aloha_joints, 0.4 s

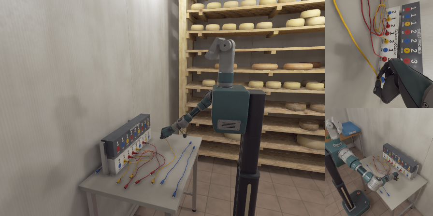R joints 17 78 -60 98 -29 -17 51, 491 -426 60, 51 -48 -72, 69 73 0, 2, tips 18 34 107, 18 58 108, 7 45 63, -10 43 56, -22 42 51. Torso joints 801. Base. Camera 121 1009 733, 24 -93 -27, -97 -25 -2
[0.299, 1.356, -1.045, 1.706, -0.513, -0.289, 0.892, 0.02, 0.018, 0.034, 0.107, 0.018, 0.058, 0.108, 0.007, 0.045, 0.063, -0.010, 0.043, 0.056, -0.022, 0.042, 0.051, 0.801, 0.000, 0.000, 0.000]

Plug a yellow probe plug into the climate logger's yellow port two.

[0.270, 1.238, -0.849, 1.498, -0.735, 0.151, 0.856, 0.00, 0.018, 0.041, 0.103, 0.020, 0.050, 0.104, 0.006, 0.045, 0.063, -0.010, 0.043, 0.056, -0.021, 0.042, 0.051, 0.802, 0.000, 0.000, 0.000]
